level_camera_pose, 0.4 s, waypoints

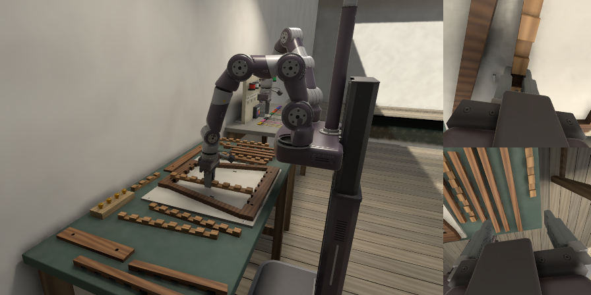R 263 339 1603, 0 100 0, 39 0 92, 94. L -45 514 1021, -2 99 15, 38 -13 92, 22. Base. Camera 566, 0 33 94, 100 -1 0
R566585651500600500539500592094 L489628505498599515538487592022 B500500500

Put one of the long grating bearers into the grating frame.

L489632504499599515538487592000
